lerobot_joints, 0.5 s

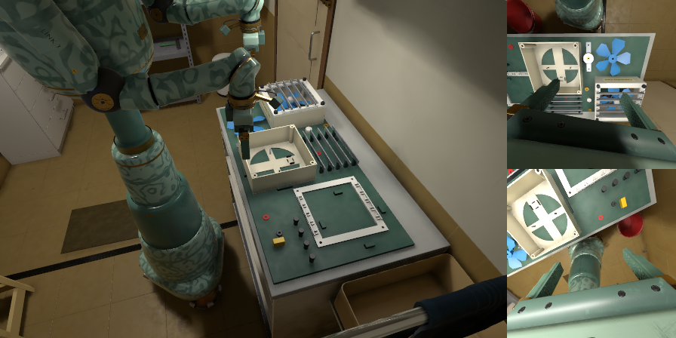R joints 10 -3 -14 83 38 -116 53, 382 -140 1136, 0 -1 -100, 0 -100 1, 110. L joints 15 5 -13 87 53 -126 57, 408 211 1174, 0 -1 -100, 0 100 -1, 110. Torso joints 768. Base. Camera 412 -741 1659, -1 68 -73, 100 -2 -4
{"right_j1.pos": 10.5, "right_j2.pos": -2.9, "right_j3.pos": -14.2, "right_j4.pos": 83.5, "right_j5.pos": 38.4, "right_j6.pos": -115.9, "right_j7.pos": 53.1, "right_grip.pos": 100, "left_j1.pos": 14.9, "left_j2.pos": 5.1, "left_j3.pos": -12.6, "left_j4.pos": 87.4, "left_j5.pos": 52.6, "left_j6.pos": -125.8, "left_j7.pos": 56.9, "left_grip.pos": 100, "t1.pos": 768.2, "forward.pos": 0.0, "left.pos": 0.0, "turn_left.pos": 0.0}

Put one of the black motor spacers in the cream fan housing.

{"right_j1.pos": 10.1, "right_j2.pos": -3.1, "right_j3.pos": -14.3, "right_j4.pos": 84.1, "right_j5.pos": 38.3, "right_j6.pos": -116.4, "right_j7.pos": 53.5, "right_grip.pos": 100, "left_j1.pos": 14.5, "left_j2.pos": 5.3, "left_j3.pos": -12.3, "left_j4.pos": 87.9, "left_j5.pos": 52.8, "left_j6.pos": -126.0, "left_j7.pos": 56.8, "left_grip.pos": 100, "t1.pos": 768.2, "forward.pos": 20.8, "left.pos": -83.7, "turn_left.pos": -12.8}
